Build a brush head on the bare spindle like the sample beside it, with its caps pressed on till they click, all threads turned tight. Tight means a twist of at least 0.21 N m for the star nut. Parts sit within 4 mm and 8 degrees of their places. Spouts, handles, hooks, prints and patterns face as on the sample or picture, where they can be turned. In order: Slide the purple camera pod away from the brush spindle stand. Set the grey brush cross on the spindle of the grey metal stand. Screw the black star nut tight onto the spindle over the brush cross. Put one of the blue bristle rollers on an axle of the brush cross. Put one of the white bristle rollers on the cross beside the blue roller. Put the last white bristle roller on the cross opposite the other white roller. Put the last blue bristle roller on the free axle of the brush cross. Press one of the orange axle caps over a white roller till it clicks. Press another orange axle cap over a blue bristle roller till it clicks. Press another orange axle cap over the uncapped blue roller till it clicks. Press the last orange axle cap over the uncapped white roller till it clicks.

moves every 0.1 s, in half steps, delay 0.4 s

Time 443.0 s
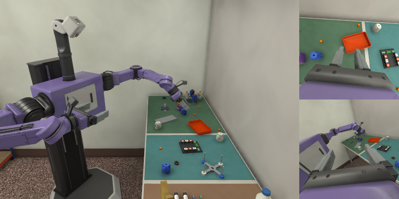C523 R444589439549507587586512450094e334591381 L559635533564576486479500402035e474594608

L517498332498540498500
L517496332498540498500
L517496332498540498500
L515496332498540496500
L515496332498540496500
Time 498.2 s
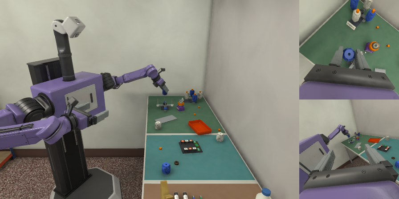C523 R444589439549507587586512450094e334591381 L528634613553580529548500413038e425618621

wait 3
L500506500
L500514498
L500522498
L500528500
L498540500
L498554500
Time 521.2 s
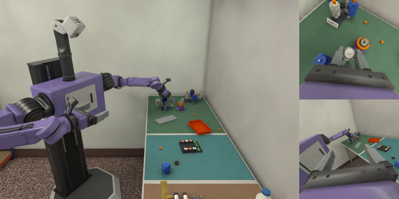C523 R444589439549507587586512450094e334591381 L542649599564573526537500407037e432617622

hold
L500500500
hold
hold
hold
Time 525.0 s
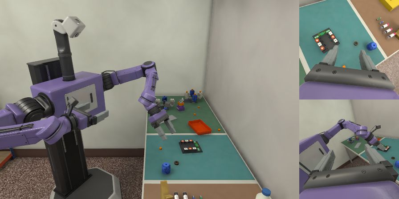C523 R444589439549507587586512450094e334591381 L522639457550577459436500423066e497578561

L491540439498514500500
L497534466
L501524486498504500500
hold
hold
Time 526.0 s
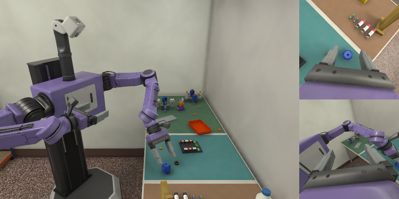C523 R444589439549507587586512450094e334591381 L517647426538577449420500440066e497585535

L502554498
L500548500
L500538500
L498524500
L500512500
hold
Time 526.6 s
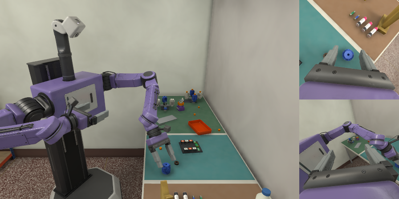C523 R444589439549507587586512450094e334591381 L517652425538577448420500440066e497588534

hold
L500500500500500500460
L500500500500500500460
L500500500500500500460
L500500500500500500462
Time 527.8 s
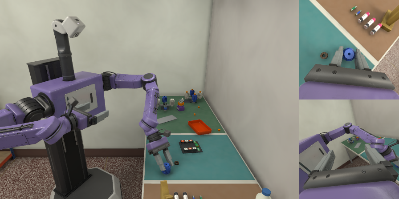C523 R444589439549507587586512450094e334591381 L518658425538577448420500440037e497591534

L525422618500472500500
L531444644500466500500
L534460658502462500500
L535474664502460500500
L533480666502460500500
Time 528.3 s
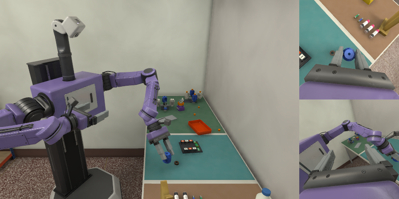C523 R444589438549507587586512450094e334591381 L519645432541576451424500436037e498584539

L531484668500460502500
L531484670500460502500e467508631
L529484670500458502500e459514632
L525486670502458500500e453524627
L521486671502458500500
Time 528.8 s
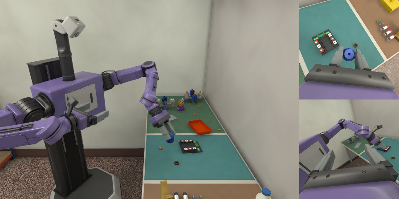C523 R444589439549507587586512450094e334591381 L525638461552576462441500420037e497578562

L517486671502458500500
L513486672502458500500
L509486672500460500500
L505486672500460500500
L503486672500460500500
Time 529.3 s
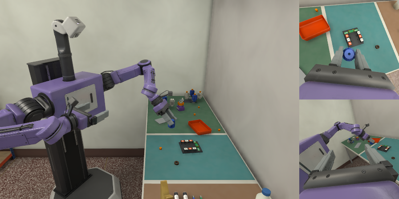C523 R444589439549507587586512450094e334591381 L530635492560577476463500407037e490580586

L499486673502458500500
L495486673502458502500
L491486671502458502500
L489488674502458502500
L487488674502458500500e387568536
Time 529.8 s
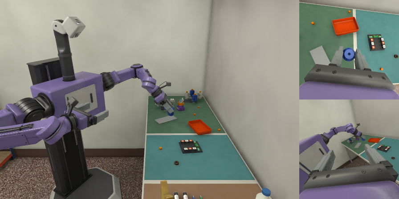C523 R444589439549507587586512450094e334591381 L532632524564576491487499401037e474591608

L487490674502458500500
L487494668502460500500
L488500660502462500500
L488512638502468500500
L490524611502474502500
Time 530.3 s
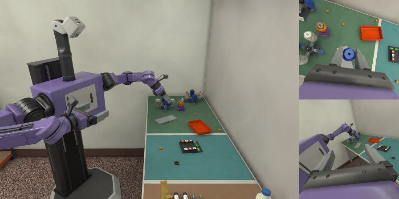C523 R444589439549507587586512450094e334591381 L530630555564577508513499401037e454608619

L493530575502482500500
L496530543
L498522518500494500500
hold
hold
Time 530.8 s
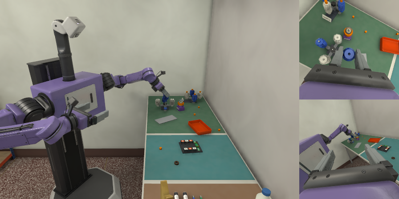C523 R444589439549507587586512450094e334591381 L528631581561577521533500406037e436616621

L500502502
hold
hold
L500508500
L502514500
L502522500
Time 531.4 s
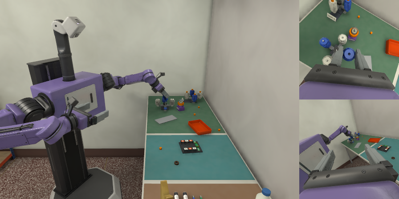C523 R444589439549507587586512450094e334591381 L528634585560577524537500407037e432618621

L502526500
L500538500
L500550500
L500562500
L500560500
L498550498
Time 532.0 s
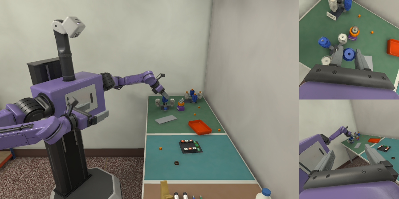C523 R444589439549507587586512450094e334591381 L528637585560577524537500407037e432619621

L500538500
hold
L500512500
hold
hold
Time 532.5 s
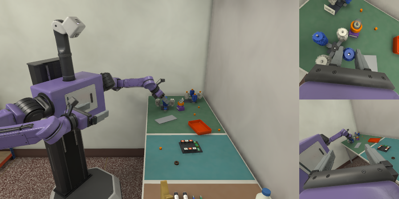C523 R444589439549507587586512450094e334591381 L528647585560577524537500407037e429621620

hold
L500500500500500500515
hold
hold
hold
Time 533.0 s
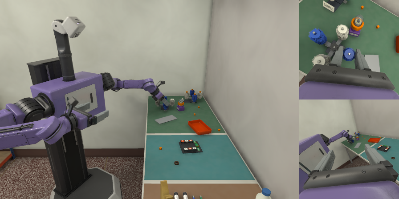C523 R444589439549507587586512450094e334591381 L528650585560577524537500407037e428622620

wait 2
L500480500
L504460500
L521436492500504500500
L547426486500508500500
L586438474500512500500
L621458463500518500500
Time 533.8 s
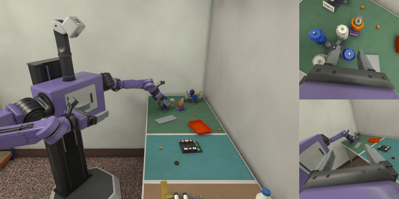C523 R444589439549507587586512450094e334591381 L528649585560577524537500407052e428622620

L645480455500520500500
L656496452500522500481
L658508452500522500500
L656520452500524498500
L645536457500522498500
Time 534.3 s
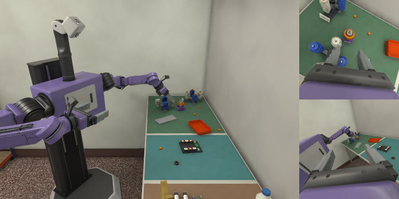C523 R444589439549507587586512450094e334591381 L538639582561577521532500405052e440617621

L629552462500520498500
L598566473500514498500
L567572482500510498500
L535564491
L516552497
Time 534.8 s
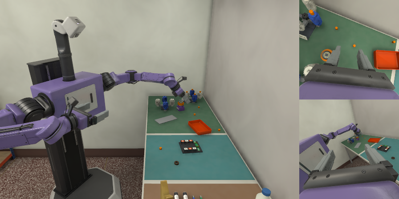C523 R444589439549507587586512450094e334591381 L567640573562577512518500402041e464603615

L506534499
hold
hold
hold
hold
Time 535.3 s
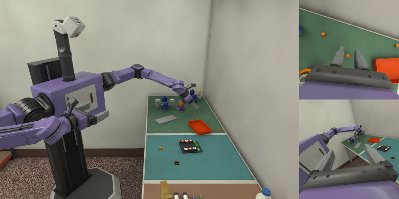C523 R444589439549507587586512450094e334591381 L580651570563577508512501401033e475593607

hold
L500514498
L500528498
L500542498
L500548500
L500542500
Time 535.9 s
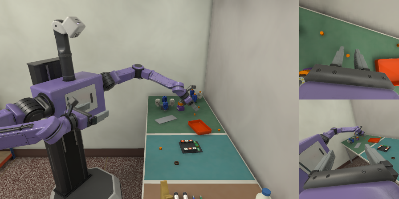C523 R444589439549507587586512450094e334591381 L580654570564577508512500401033e475592607

L500532500
L498520500
L498510500
hold
hold
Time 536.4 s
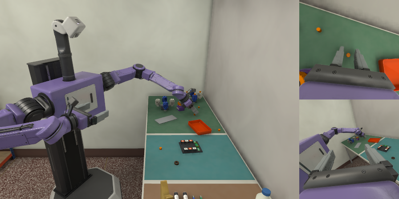C523 R444589439549507587586512450094e334591381 L580660569563577508512500401033e477592605

L500500500500500500466
hold
hold
hold
hold
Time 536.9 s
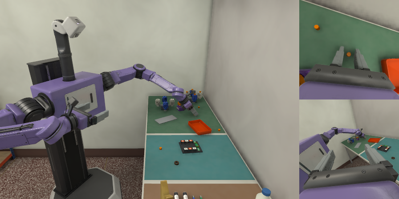C523 R444589439549507587586512450094e334591381 L580663569564577508512500401033e477592605

hold
L500482500
L500460500
L496422504
L489394509500498500500
L472372521500494498500
L453368536500490500500
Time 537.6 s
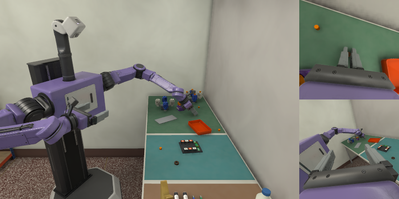C523 R444589439549507587586512450094e334591381 L580663569564577508512500401012e477592605

L425386557500486500500
L402412575500480500500e414586546
L384446591500476500500
L374472599500474500500
L372494602502474502500
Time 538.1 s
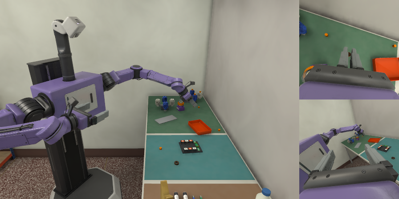C523 R444589439549507587586512450094e334591381 L577645572564576509513500401012e471596610

L378508597502474502500
L395524582502478502500
L417534566502482502500
L446538543
L468536525500492500500
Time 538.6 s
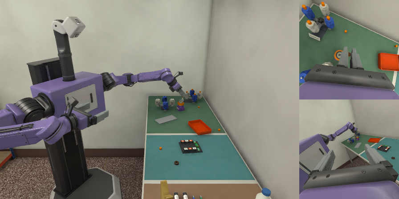C523 R444589439549507587586512451094e334591381 L558633587563576516526499403012e453613618

L485526511500496500500
hold
hold
hold
hold
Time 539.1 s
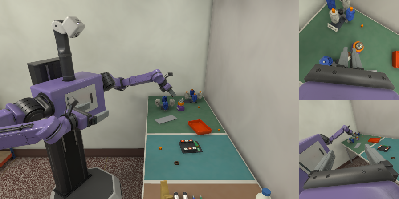C523 R444589439549507587586512450094e334591381 L543638598560577523536500407012e437621620

hold
L500504498
L500508498
L500512498
L500514500
L500516500
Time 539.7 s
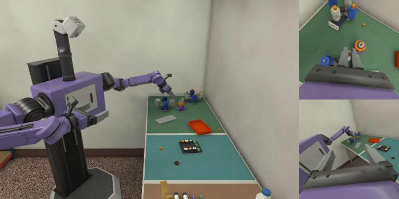C523 R444589439549507587586512450094e334591381 L542640599560577524537500407012e436622619

L500516500
L500516500
L500516500
L500520500
L500524500
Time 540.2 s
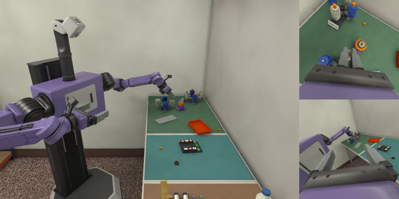C523 R444589439549507587586512450094e334591381 L542643599560576524537500407012e435622619

L500528500
L500534500
L500538500
L500542500
L500548500
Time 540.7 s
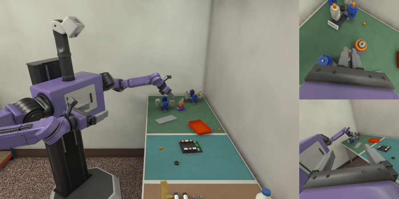C523 R443589438549507587586512450094e334591381 L542643599561575524537500407012e435623619

L506506503500500502500
hold
L506506501498500502500
hold
hold
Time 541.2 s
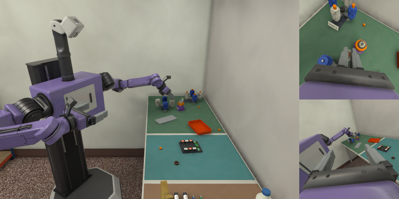C523 R443589438549507587586512450094e334591381 L542643599563573525537500407012e434624619

hold
L506498501
L506494501
L506492501
hold
hold
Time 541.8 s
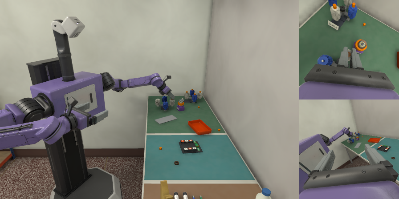C523 R443589439549507587586512450094e334591381 L542643599562574525537500407012e434623619

hold
L506496501502500496513
L506500501
hold
R500502500
hold
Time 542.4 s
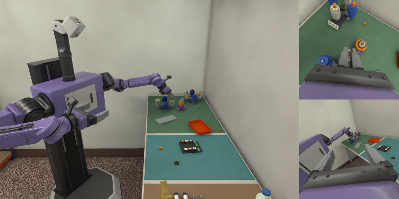C523 R444589439549507587586512450094e334591381 L542643599561575524537500407012e434623619

hold
hold
hold
L500484500
L504466500
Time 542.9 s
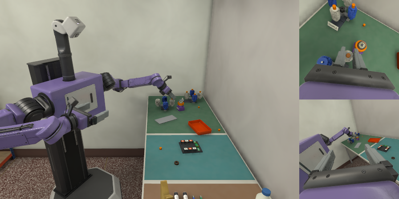C523 R444589439549507587586512450094e334591381 L543643599562574525537500407025e434623619

L524444500
L552434501
L591450502498500502500
L621476503
L641508504
L649530503500500502508
L649544503500500502500
